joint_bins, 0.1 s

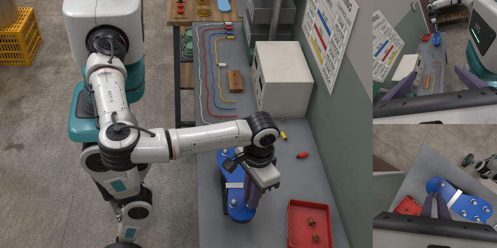R joints 73 85 -72 93 -91 90 168, 403 -526 98, 2 0 -100, -34 94 0, 14. L joints 53 64 -3 128 -56 92 -17, 318 175 362, 18 -73 -66, -98 -14 -11, 128. Torso joints 387. Base. Camera 185 -1132 956, 6 73 -69, 100 -8 0

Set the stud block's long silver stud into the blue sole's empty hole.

128 129 128 129 128 127 128 0 128 128 128 128 128 128 128 255 128 128 128 128
